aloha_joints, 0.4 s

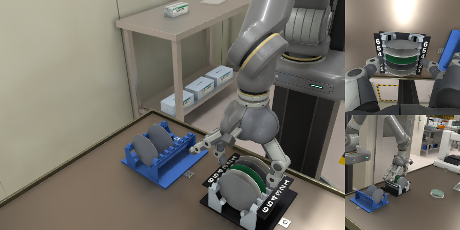R joints -8 23 1 112 -14 52 87, 547 78 116, 0 0 -100, -2 -100 0, 101, tips 0 -63 176, 30 125 157, 0 61 178, -30 125 157. Torso joints 701. Camera 1040 309 605, -63 -56 -54, -64 77 -6
[-0.144, 0.410, 0.017, 1.956, -0.247, 0.905, 1.519, 0.66, 0.000, -0.063, 0.176, 0.030, 0.125, 0.157, 0.000, 0.061, 0.178, -0.030, 0.125, 0.157, 0.701]

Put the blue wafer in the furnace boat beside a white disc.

[-0.060, 0.329, -0.013, 1.920, -0.275, 1.047, 1.355, 0.67, 0.000, -0.064, 0.176, 0.030, 0.124, 0.158, 0.000, 0.061, 0.178, -0.030, 0.124, 0.158, 0.701]
